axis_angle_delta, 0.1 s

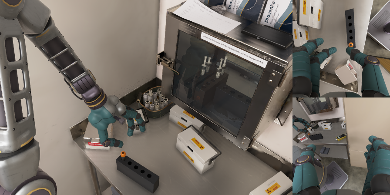R 335 -285 379, 59 71 -39, 70 -69 -18, 202, tips 0 -119 232, 37 116 235, 0 116 235, -37 116 235. L 305 556 210, 38 -6 -92, -74 -62 -27, 36, tips 0 34 232, 37 -80 238, 0 -31 234, -37 -125 231. Camera 291 -156 1106, 11 72 -68, 99 -14 1

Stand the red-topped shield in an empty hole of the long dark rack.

right position: 0.1 0.2 0.0; rotation: -0.99 -0.07 0.11 0.1
left position: 3.0 4.9 1.2; rotation: -0.22 -0.43 0.88 10.3; gripper: 3.6; thumb: 0.0 0.0 0.0; index: 0.0 0.6 -0.1; middle: 0.0 0.0 0.0
